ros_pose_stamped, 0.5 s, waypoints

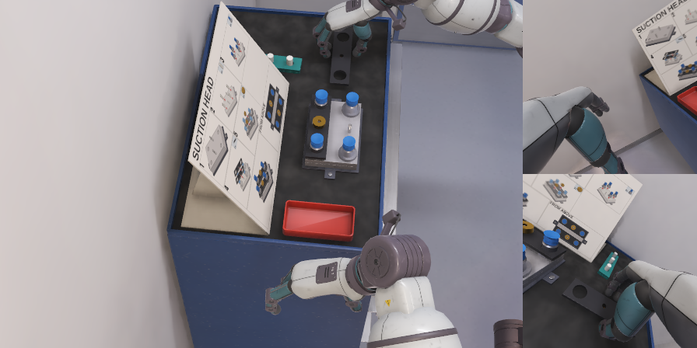R 646 -616 994, 2 -1 -100, 100 -5 2, 51, tips 21 22 153, 34 94 155, 9 94 155. L 683 123 1140, 0 0 -100, -100 0 0, 119, tips 22 14 152, 30 -130 154, 6 -130 154. Base. Camera 709 729 2489, 6 -54 -84, -100 -8 -2
right_pose: {position: {x: 0.6462, y: -0.6161, z: 0.9943}, orientation: {x: 0.723, y: 0.691, z: 0.006, w: 0.011}}
right_gripper: {position: 0.0513}
right_thumb: {thumb_x: 0.0211, thumb_y: 0.0221, thumb_z: 0.1532}
right_index: {index_x: 0.0341, index_y: 0.0940, index_z: 0.1551}
right_middle: {middle_x: 0.0092, middle_y: 0.0936, middle_z: 0.1546}
left_pose: {position: {x: 0.6827, y: 0.1233, z: 1.1401}, orientation: {x: 0.707, y: -0.707, z: 0.000, w: 0.000}}
left_gripper: {position: 0.1190}
left_thumb: {thumb_x: 0.0215, thumb_y: 0.0136, thumb_z: 0.1519}
left_index: {index_x: 0.0299, index_y: -0.1296, index_z: 0.1536}
left_middle: {middle_x: 0.0058, middle_y: -0.1301, middle_z: 0.1545}
base: {forward: 0.0000, left: 0.0000, turn_left: 0.000}

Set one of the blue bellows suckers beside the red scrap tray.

right_pose: {position: {x: 0.6350, y: -0.5397, z: 1.0495}, orientation: {x: 0.723, y: 0.691, z: 0.006, w: 0.012}}
right_gripper: {position: 0.0366}
right_thumb: {thumb_x: 0.0212, thumb_y: 0.0291, thumb_z: 0.1533}
right_index: {index_x: 0.0341, index_y: 0.0845, index_z: 0.1551}
right_middle: {middle_x: 0.0092, middle_y: 0.0852, middle_z: 0.1546}
left_pose: {position: {x: 0.6826, y: 0.1238, z: 1.1404}, orientation: {x: 0.707, y: -0.707, z: 0.000, w: 0.000}}
base: {forward: 0.0001, left: 0.0002, turn_left: 0.000}
